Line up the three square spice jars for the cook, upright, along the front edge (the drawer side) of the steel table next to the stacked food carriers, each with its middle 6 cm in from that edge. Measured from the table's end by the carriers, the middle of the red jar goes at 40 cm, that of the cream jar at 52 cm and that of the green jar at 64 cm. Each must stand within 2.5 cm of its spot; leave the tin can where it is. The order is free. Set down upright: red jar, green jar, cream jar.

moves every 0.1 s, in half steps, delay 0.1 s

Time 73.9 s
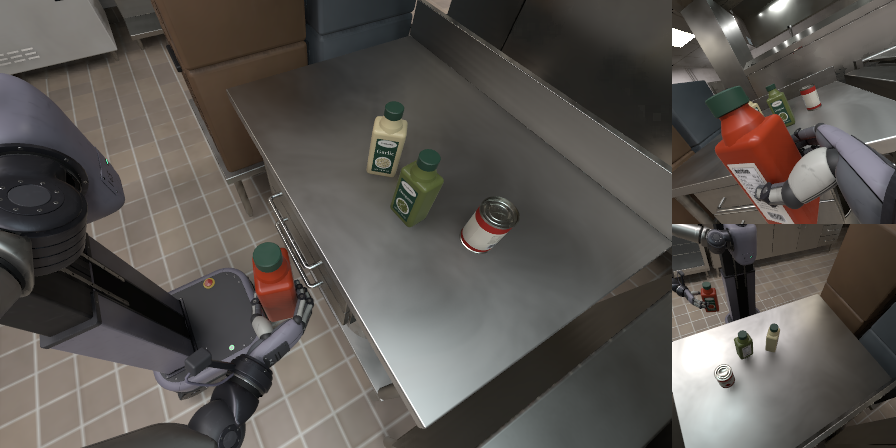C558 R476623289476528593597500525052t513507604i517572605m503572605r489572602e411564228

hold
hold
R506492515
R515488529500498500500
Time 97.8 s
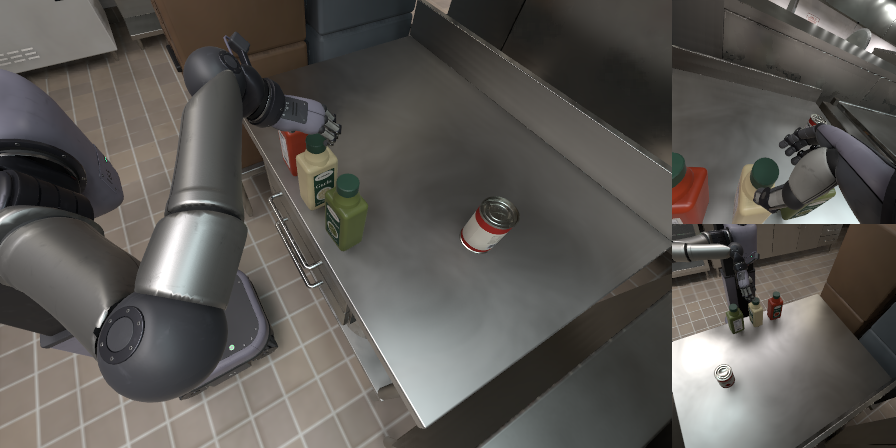C558 R487590352504589546600498494069t512498604i518580606m503580606r489575603e464565258

R438436439i500506500r500511499
R446458446t500499500
R457476460
R473488478
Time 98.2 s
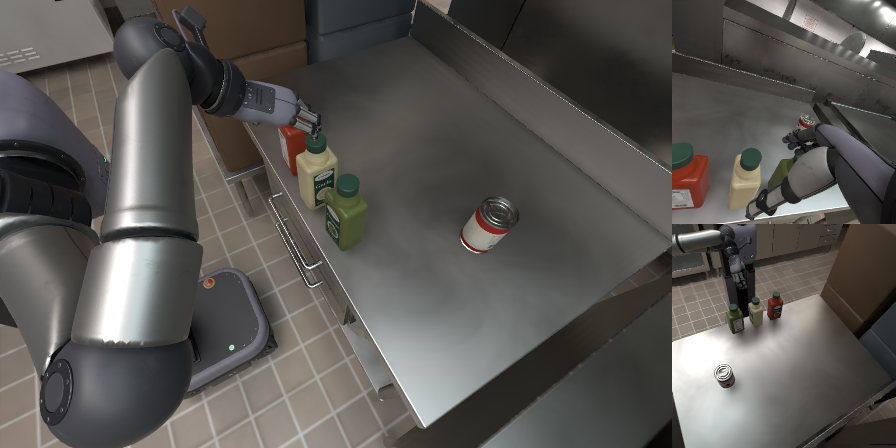C558 R478581343505589546600498494080t512492604i518586605m504586605r489586602e459565251

hold
hold
hold
hold
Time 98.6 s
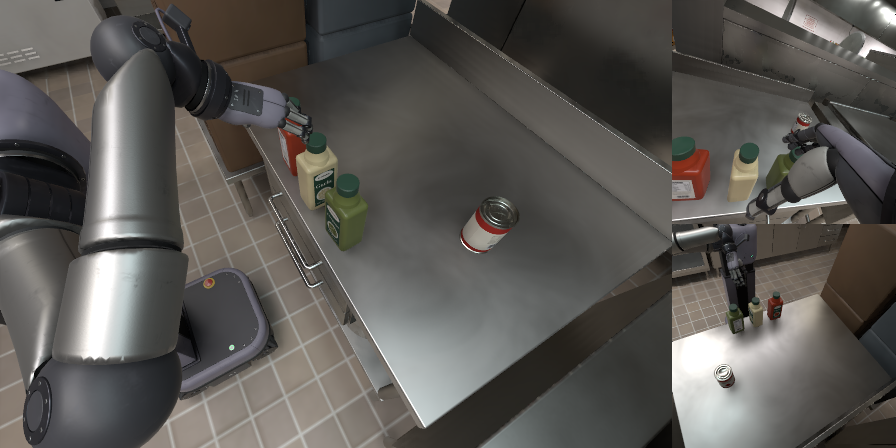C558 R476581341504589546600498494080t512493604i518586605m504586605r489586602e458565250

hold
hold
R500500503
hold
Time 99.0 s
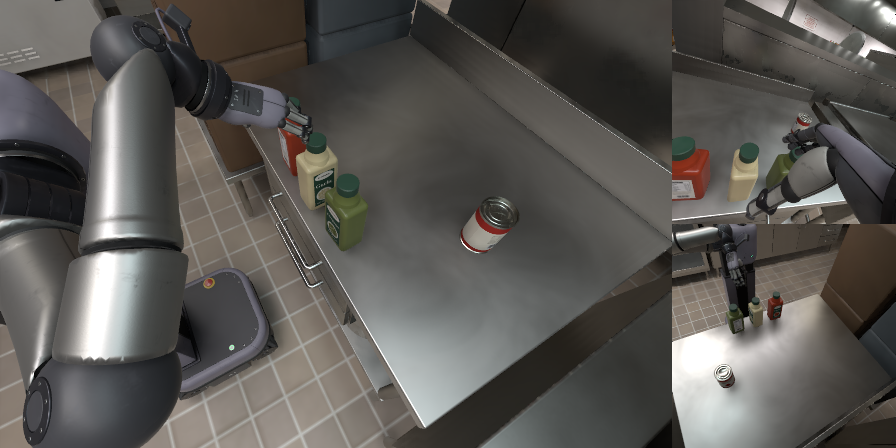C558 R476581341504589546600498494080t512493604i518586605m504586605r489586602e458565250

hold
hold
hold
hold
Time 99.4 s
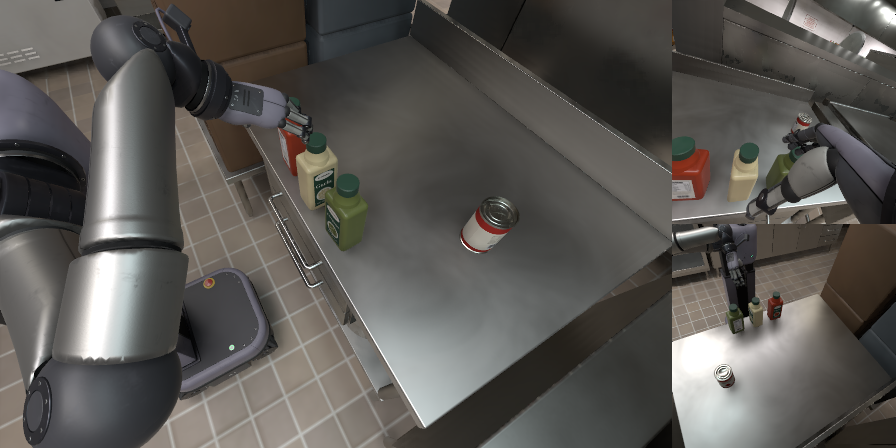C558 R476581341504589546600498494080t512493604i518586605m504586605r489586602e458565250

done
